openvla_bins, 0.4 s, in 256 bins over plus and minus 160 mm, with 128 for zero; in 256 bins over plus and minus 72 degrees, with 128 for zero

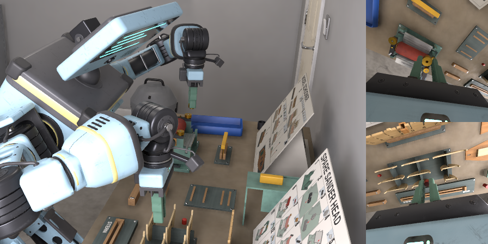R -49 193 1016, 3 93 37, -17 37 -92, 12. L 30 -63 1575, -4 92 38, 9 39 -92, 23. Base. Camera 752, 4 -92 -38

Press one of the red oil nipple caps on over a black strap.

111 99 158 128 128 128 0 128 128 128 128 128 128 36 128 128 128
